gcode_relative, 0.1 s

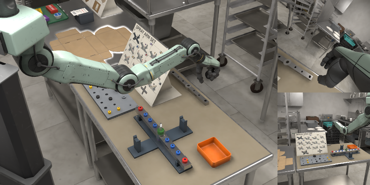R 784 -373 171, 0 0 -100, 86 -52 0, 34, tips 19 30 148, 30 83 150, 8 83 150, -13 49 79. Base. Camera -636 -864 1265, 66 42 -62, 50 -86 -4

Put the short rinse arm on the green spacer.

G91 G1 X0.4 Y0.0 Z-9.8
